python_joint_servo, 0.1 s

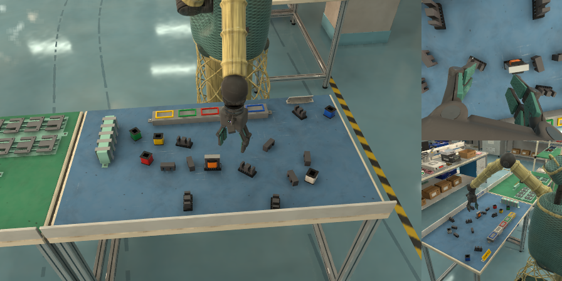R joints 135 -13 -7 92 19 -44 25, 815 -166 147, 0 -1 -100, -57 -82 0, 73. Torso joints 614. Base. Camera 1687 -349 1027, -71 8 -70, 15 99 -4
arm.servo_j([2.356, -0.219, -0.118, 1.611, 0.335, -0.775, 0.441])
arm.gripper.move(0.073)
torso.move(0.614)
base.move(0.000, 0.000, 0.000)

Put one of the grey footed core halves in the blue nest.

arm.servo_j([2.286, -0.228, -0.082, 1.556, 0.304, -0.748, 0.629])
torso.move(0.615)
